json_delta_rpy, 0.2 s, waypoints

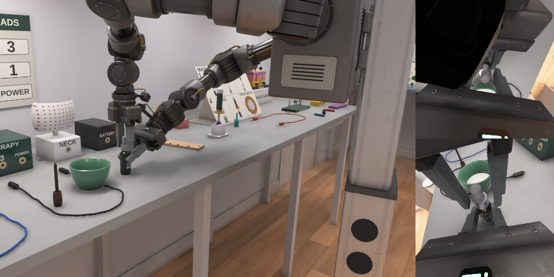R 549 163 50, 25 82 -52, 96 -29 0, 29. L 550 164 89, 0 0 -100, -91 41 0, 42. Base. Camera -108 1044 403, 40 -88 -26, -91 -42 4

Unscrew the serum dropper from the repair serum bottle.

{"right": {"position": {"x": 0.7, "y": -0.6, "z": -1.2}, "rotation": {"roll": 0.0, "pitch": 0.0, "yaw": -0.1}, "grip": 0.00}, "left": {"position": {"x": 0.2, "y": -0.4, "z": -0.6}, "rotation": {"roll": -0.1, "pitch": 0.0, "yaw": 2.9}, "grip": 0.03}}
